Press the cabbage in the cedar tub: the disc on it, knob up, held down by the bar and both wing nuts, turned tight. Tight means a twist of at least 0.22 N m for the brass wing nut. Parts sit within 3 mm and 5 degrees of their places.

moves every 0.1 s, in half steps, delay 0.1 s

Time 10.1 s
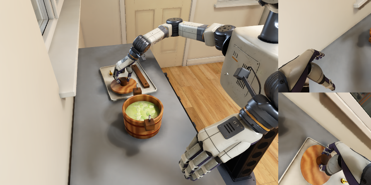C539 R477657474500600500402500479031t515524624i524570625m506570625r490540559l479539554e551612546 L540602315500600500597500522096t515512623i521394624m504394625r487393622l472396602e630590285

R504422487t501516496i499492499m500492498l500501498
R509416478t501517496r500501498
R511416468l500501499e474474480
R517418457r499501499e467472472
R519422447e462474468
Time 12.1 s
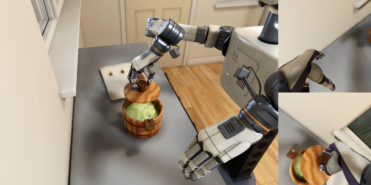C539 R503617407500600500402500479031t515525624i524570626m506570625r490543556l478541551e520593492 L541602315500600500597500522096t515512623i521394624m504394625r487393622l472396602e630590286

R504562493
R501556498
R500546500
R500524500
R500508500
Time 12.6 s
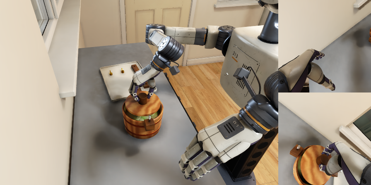C539 R504631405500600500402500479031t515525624i524570626m506570625r490543556l478541551e519600492 L540602315500600500597500522096t515512623i521394624m504394625r487393622l472396602e631590286

hold
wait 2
R501508503499500502500
R503520504497500505500
R504530502
R500532500
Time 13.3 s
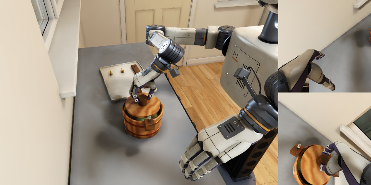C539 R504634405498600499402498479031t515525624i524570626m506570625r490543556l478541551e519602493 L541602315500600500597500522096t515512623i521394624m504394625r487393622l472396602e631590286

R500534500502500501500
R500534500e501510503
R500524500
R500514500t501512498i500494499m500494498
R500508500t500504499i500498499m500498499
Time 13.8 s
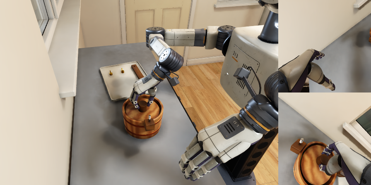C539 R504642405497600500402497479031t515525624i524570626m506570625r490543556l478541551e520606493 L540602315500600500597500522096t515512623i521394624m504394625r487393622l472396602e631590286

R500504500t500499500i500501500m500501500
R500502500t500497500i499503500m500503500
Rt500495500i499505500m500505500
Rt500494500i500505500m500505500r500498504l500500503
Rt500496500l500499503
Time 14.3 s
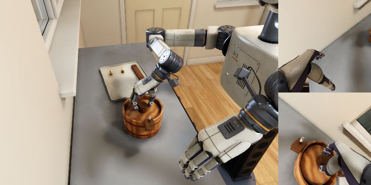C539 R504643405497600500402497479037t515521624i523574626m506573626r490543556l478541551e520606493 L541602315500600500597500522096t515512623i521394624m504394625r487393622l472396602e631590286

Ri500501500r500498507l501498506
Rr500500504
Rr500500504l500500503
Rl500500502
Rr500500502
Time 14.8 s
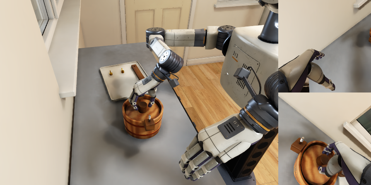C539 R504643405497600500402497479045t515517624i523577626m506577626r490541564l478540558e520606493 L541602315500600500597500522096t515512623i521394624m504394625r487393622l472396602e631590286

R500492500
R500482500r500499501l501500501
R500470500r500499501
R502458501
R500446504
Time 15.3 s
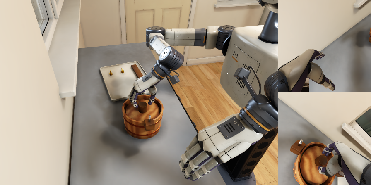C539 R504639405497600500402497479045t515517624i523577626m506577626r490540566l479539559e519605493 L541602315500600500597500522096t515512623i521394624m504394625r487393622l472396602e631590286

R501440512500498500500
R498446526
R498456539500498500500
R497466556e513480555
R497474570501498498500t500501500i500499500m500499500
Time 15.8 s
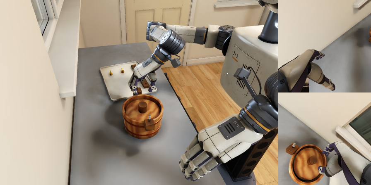C539 R504625412497600499403497478045t515517624i523577626m506577626r490540566l479539560e520599497 L541602315500600500597500522096t515512623i521394624m504394625r487393622l472396602e631590286

R498484586501496498500t500505499i500497499m500497499r500500499l500500499
R497496597t500501500i500499500m500499500r500500501l500499500
R497508606501496498500t500505500i500497500m500497500r500500499l500500499
R495516609501496498500t500499500i501500500m500500501r500500501l500500501
R497526606501496498500t500499500m500501500e570514606
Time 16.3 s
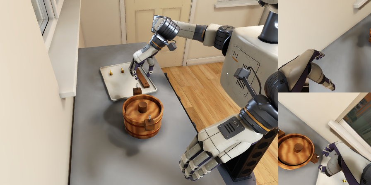C539 R503624436498600500403498475038t515521624i523574625m506574625r490540566l479539559e528599520 L541602315500600500597500522096t515512623i521394624m504394625r487393622l472396602e631590286

R495532605500496500500i500501500m500501499
R496536603500496500500m500500499
R497540601501496498500
R496546598501496498500
R497550597500496500500
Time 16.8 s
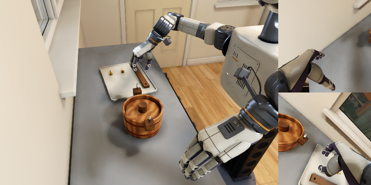C539 R502633463499600500404499471040t515519624i524575625m506575625r490540567l479539560e550603546 L541602316500600500597500522096t515512623i521394624m504394625r487393622l472396602e631590286

R497554597500496500500
R496558594501496498500
R496562589501496498500
R497566583500496500500
R496566576
